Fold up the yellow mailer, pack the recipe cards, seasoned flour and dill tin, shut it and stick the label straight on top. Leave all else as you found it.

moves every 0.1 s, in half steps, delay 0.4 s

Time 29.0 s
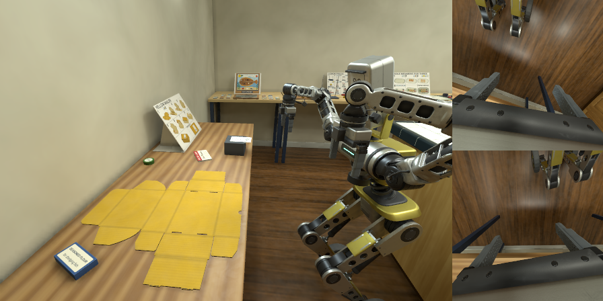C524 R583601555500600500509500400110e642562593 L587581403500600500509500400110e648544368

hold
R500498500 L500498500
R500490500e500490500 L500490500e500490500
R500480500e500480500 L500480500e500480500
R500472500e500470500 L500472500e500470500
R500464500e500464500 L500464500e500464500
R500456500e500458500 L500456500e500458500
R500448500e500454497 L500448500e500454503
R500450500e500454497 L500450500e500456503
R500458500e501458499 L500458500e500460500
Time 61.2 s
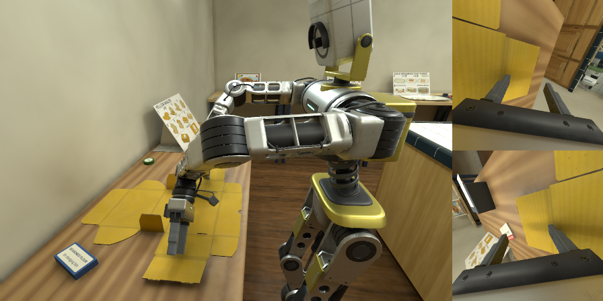C524 R477617472507572569493569428051e508536483 L465617354493572431492431428044e499535341

R517474508468502503500 L515476489532500497500
R542490492470500503500 L541490497531500496500
R568506479470500503500 L571506508528500496500
R579514472470500503500 L583514513528498496500
R578520471472500501500 L581520515530498497500
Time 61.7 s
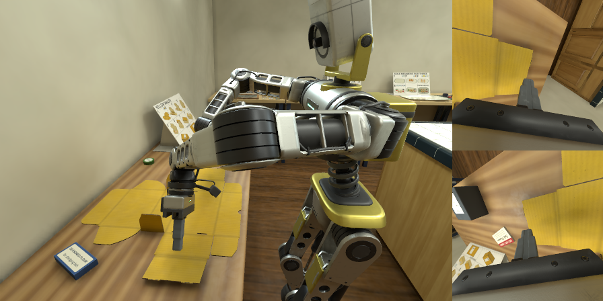C524 R481609475505588547491547412000e514528499 L468609351494588453491453412000e505528324

R568536467472500501500 L573536518530500497500
R552552467472500501500e523530532 L559554521528500496500
R528570472472500501500e517542523 L534570523528500496500
R507578477473500503500e511546515 L511578521527500497500
R499564486483500501500e502536504 L502564513515500498500
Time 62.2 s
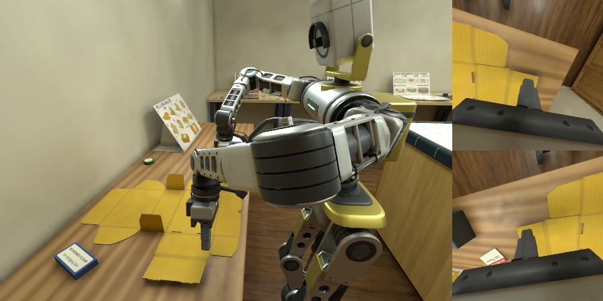C524 R500613468501598518490518402000e526529518 L489613354497598482490482402000e520531304

R498540496493500502500 L499540504506500500500e492514509
R500518500 L499518501
hold
hold
R500502492 L502502510
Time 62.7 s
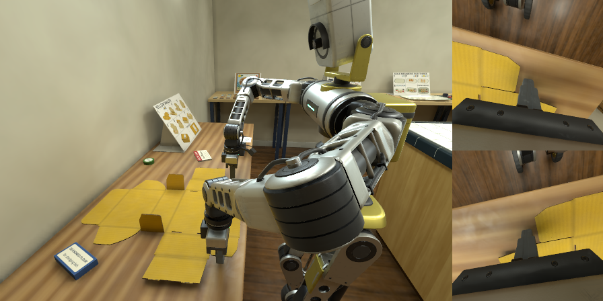C524 R504629462500600500490500401000e528538520 L493630358500600500490500401000e521539302

R499502483 L504502520
R499500480 L504502522
R499498483 L502498518
R498490490 L501492514
R498482490 L500482511
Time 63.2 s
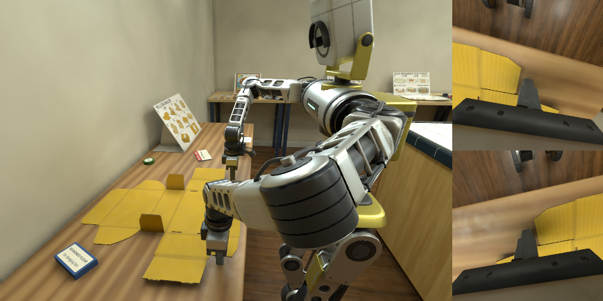C524 R504630462500600500490500401000e528538520 L493630359499600500490500401000e521539303

R500476489497500500500 L500476511
R500474489 L502474513
R498474487 L502474513
R499474486 L501474514
R498474485 L501474514
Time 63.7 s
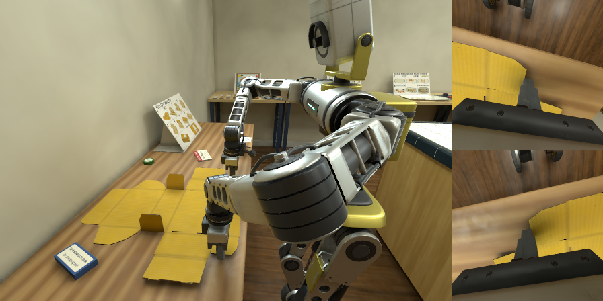C524 R504628460500600501490501401000e526538518 L494628362500600498490498401000e519538304

R498480487 L500480511
R500496500 L500496500
R501512514 L498512487
R502528521 L498528479
R502534518 L496534480
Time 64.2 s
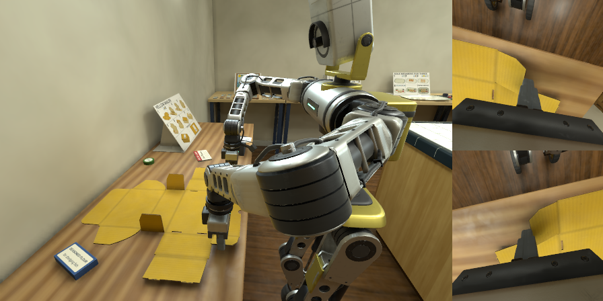C524 R504621458500600501490501401000e526535518 L494621363500600499490499401000e519536304

R500532508 L498532490
R500522497 L500522503
R498506487 L502506513
R496492483 L501492517
R498480485 L502480515
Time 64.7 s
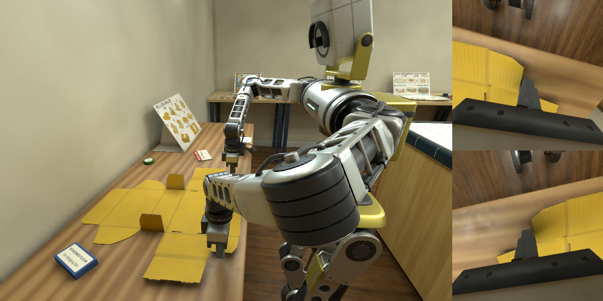C524 R504626461500600500490500401000e528537520 L493627360500600500490500401000e521538302

R499472483 L501472517e494484503
R498470479e496490499 L502470521504500498500e496482504
R498470476494500500500e497486494 L502472524
R497474473490500502500 L503474527508500500500
R497478468487500502500 L503478532514500499500
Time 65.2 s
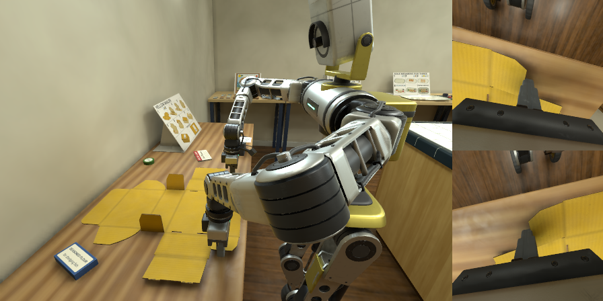C524 R504625458500600501490501401000e526537518 L494625363500600499490499401000e519537304

R497484462486500501500 L503484538515500498500
R495492458483500501500 L503492544517500499500
R495498458485500502500 L505500542517500499500
R495498458483500504500 L506498544517500499500
R497500456482500502500 L505500542518500498500
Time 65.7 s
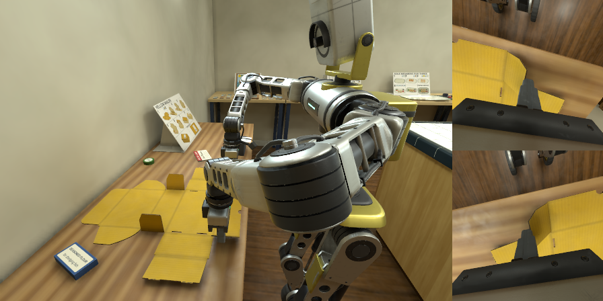C524 R503618453499600495490495401000e526534518 L494618368500600505490505401000e519535304

R495504458480500501500 L505504542518500498500
R495508458480500501500 L503508541518500498500
R495516461482502502500 L505516539520500499500
R496526466480500504500 L503524535521500498500
R497530470482500502500 L503532530518500498500e496518504
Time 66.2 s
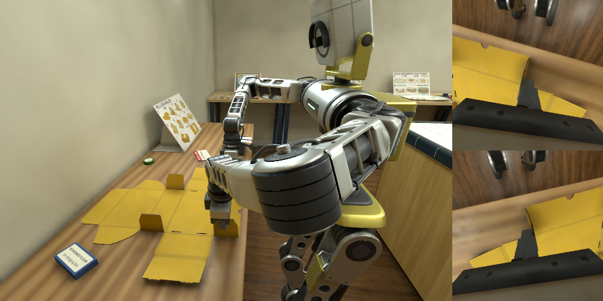C524 R502617442498598480490480403000e525537517 L496618379502598520490520403000e518537305

R498532479489500500500 L501534523511500500500
R498532485 L502532515
R500528492e493510490 L502526507
R500520497e494504492 L500520503
R500512500 L500512500
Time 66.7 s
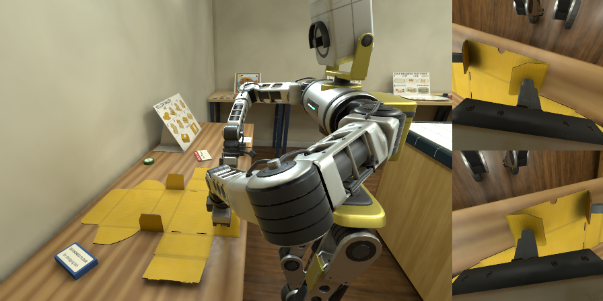C524 R501623432496593464490463407000e524544516 L497623389504593537490537408000e517542307

R500502503 L500502497
R500472508507500498500 L498472493492500500500
R501438517515500498500 L498438485483500501500
R504414531523500499500 L497414470479500502500
R503414547530500497500 L492416455472500501500
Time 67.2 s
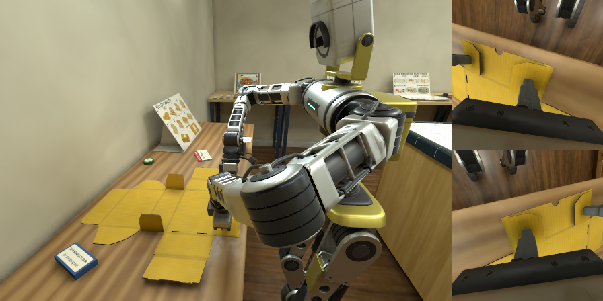C524 R501627430496593463491462408000e523547513 L497627391503593537490538408000e515544309

R486422544539500495500 L467444459460500502500
R473434535546500494500 L446474473453500503500e453458563
R477460519534500496500 L458490486468500503500
hold
hold
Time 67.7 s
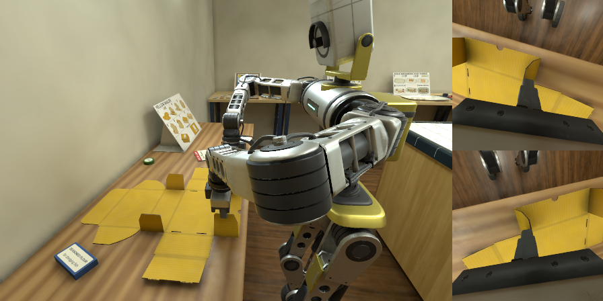C524 R501610439497598481490481402000e523535515 L495610383502598519490519402000e516535307

L500500500
hold
hold
R500500500 L499510501
R497500500 L497520500
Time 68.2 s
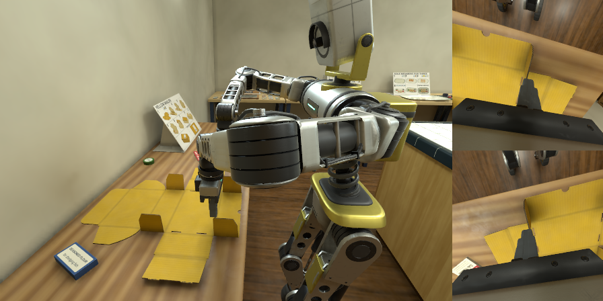C524 R498603442500600500490500401000e519527508 L488608380500600500490500401000e510529316

L497524500
R497500500 L497522500
R497500500 L490516505
R494500500 L480514507
L471516506
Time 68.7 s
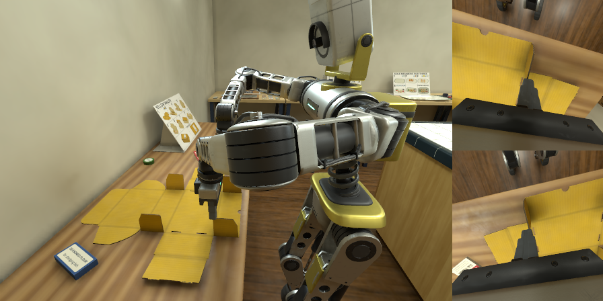C524 R497603442500600500490500401000e519527507 L488612381500600500490500401000e509531316

R494500500 L466518501
R494500500 L466522501
R494502500 L466526501499500501500
R501510499e498496496 L470528500
R507516498 L477528498
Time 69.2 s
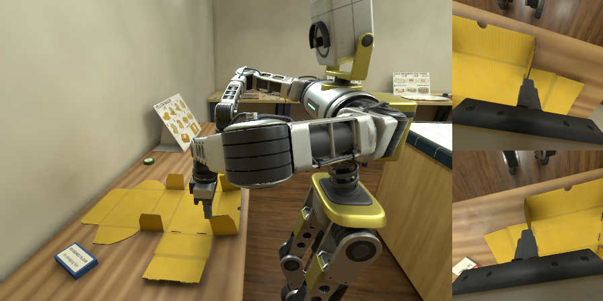C524 R497603442500600500490500401000e519527507 L483611382500600501490501401000e508531318

R506522500 L489524498
R499526499
R484518499 L497512497
R469512501 L490504499
R459514503 L480482501
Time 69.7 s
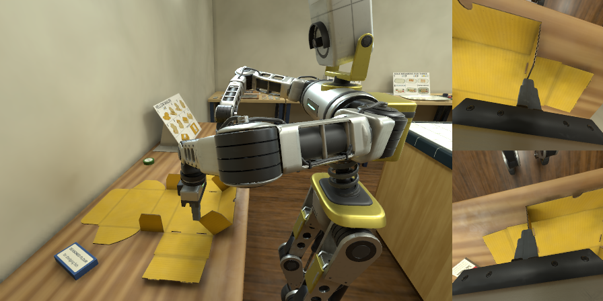C524 R497605442500600500490500401000e519527507 L475614383499600501490500401000e506533322

R458518505 L473458500
R459518506 L472446498
R459520506 L469450499e499474507
R459522506 L456470503e491484522
R462524506 L441490505
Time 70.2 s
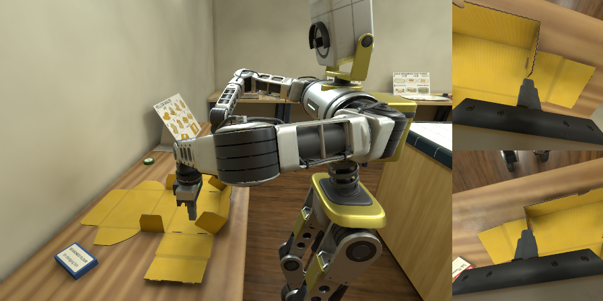C524 R491607442499600500490500401000e517529505 L472612383500600500490500401000e505533323

R468524506 L434502507
R475524504 L434506507
R486518503 L439518507
L449530505
L468526503
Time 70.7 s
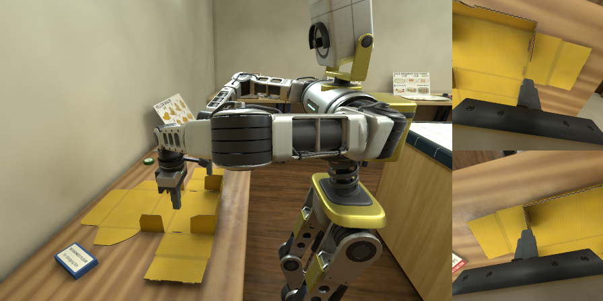C524 R480610443500600500490500401000e515532502 L460603383500600500490500401000e504530327

hold
hold
hold
hold
R494514503
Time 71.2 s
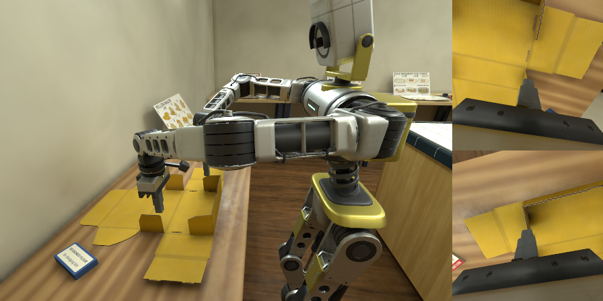C524 R478611443501600500490500401000e514533501 L448608385500600500490500401000e500535337

hold
L497502500
L494504500
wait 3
L496514499
L496526499500498500500
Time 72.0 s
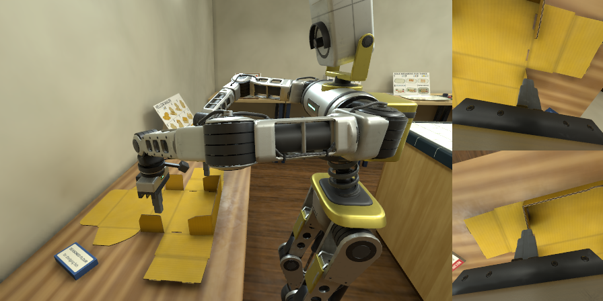C524 R478611443501600500490500401000e514533501 L448608384500600500490500401000e500535338

L497530497
R492508503 L500528500
R479474505 L509518502
R459442506 L520518502
R434446504 L533518500
R413474507 L541520497
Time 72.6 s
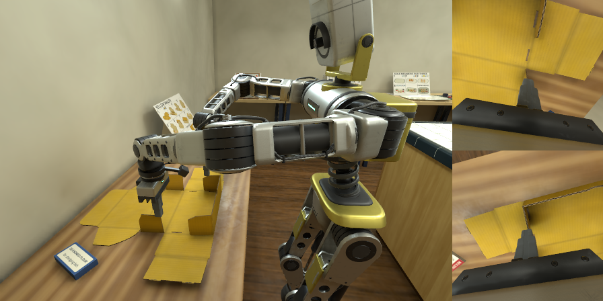C524 R478611443501600500490500401000e514533501 L447612384499600500490500400000e499537338

R399498510500498500500 L541526494
R401508510 L541530494498500493500
R434516507 L539536493
R469520501 L534538493
R487526499 L522536493
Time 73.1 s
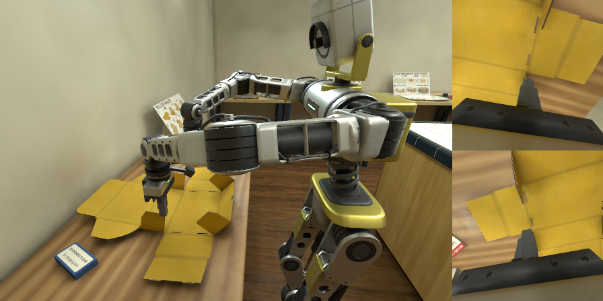C524 R462602445500600500490500401000e511532493 L452611385497600501491501400000e501536333

R496528499 L511530494
R511520497500500503500e502496513 L510522493e497512500
R527518495502500504500 L517514494
R537520496502500507500 L521492492e507480487
R544524497502500510500 L525466493
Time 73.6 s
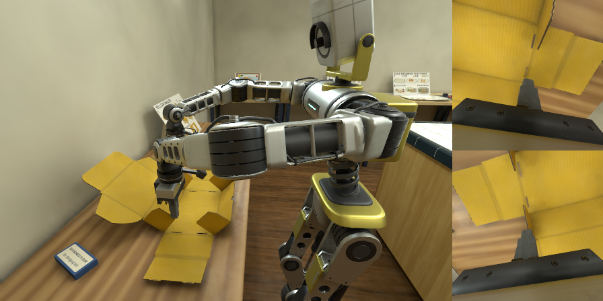C524 R451605446500600500490500400000e509537486 L459613385498600501490500400000e502536330

R550528499502500513500 L524446495
R548530498502500513500 L524448495500496500518
R542532498500500508500 L527466495500472500500
R538530500 L531484496500444497500
R535530500 L531492496500432497500
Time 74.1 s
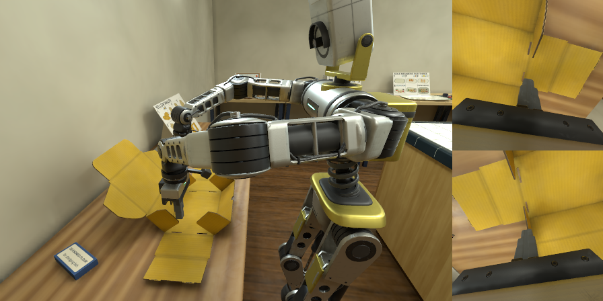C524 R458606445492600500490500400000e512533495 L465609383500600500490500400000e504531326

R530530500501500499500 L530492497500430500500
R518524501 L531496499500430500500
L532498497500430500500e508486491
L532500497500430500500
L532500497500430500500
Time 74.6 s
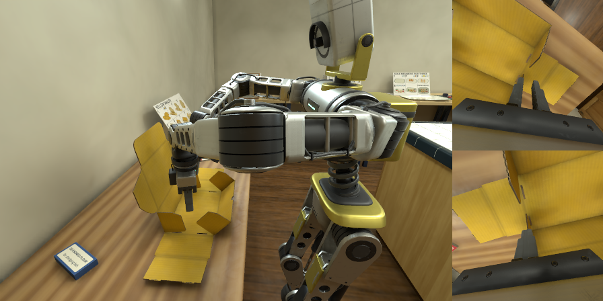C524 R467610444485599500491499400000e514532500 L472602382500600500524500403018e507527322

L532504497501430499500
L531504499501430499500
L532506497499430499500
L530506497499436499500e505492494
L518504498500460500500
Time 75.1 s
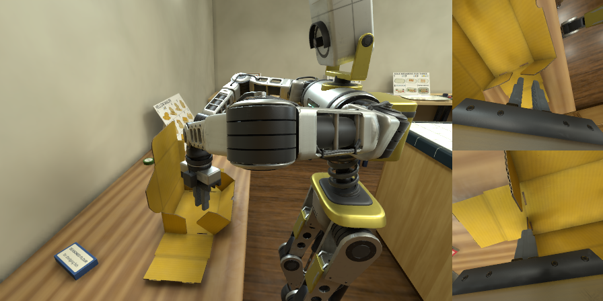C524 R470612444486599501491500400000e514532500 L481601381499600500578501438018e509525318

hold
hold
hold
L476516502500498500500
L458530505
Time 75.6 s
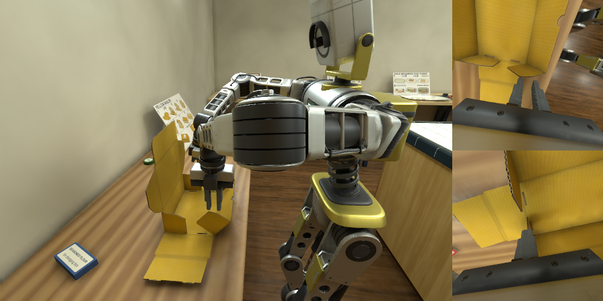C524 R470612444486599501491500400000e514532500 L489602380500600500599500489018e511524315

L465530503
L480524501
L480518501
L469522501
L460526502500500497500
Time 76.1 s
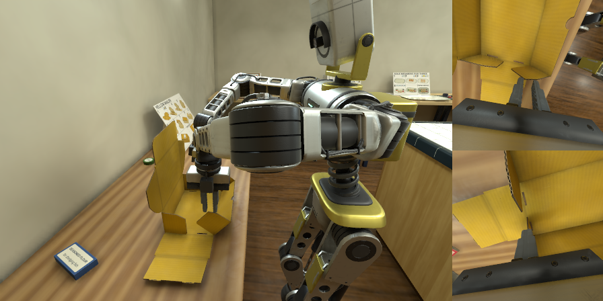C524 R470612444486599501491500400000e514532500 L484606381500600500600500491018e509526318

L460528502
L463530502
L466532501
L473530500
L482528499
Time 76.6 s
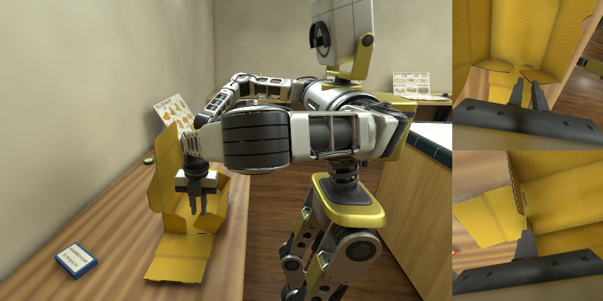C524 R470612444486599501491500400000e514533500 L477608381499600500600501491018e507528321

L493524499
L499522499
hold
hold
R497494503
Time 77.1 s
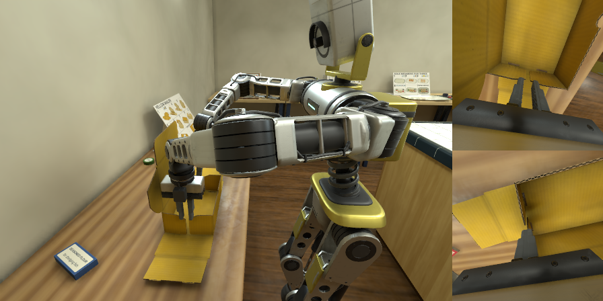C524 R470612444486599501491500400000e514533500 L468612382500600501600500491017e504532325

R499480507
R500462530494504497500e521476536
R505458559488506495500e538476562
R512474582485506492500
R518498590485506492500
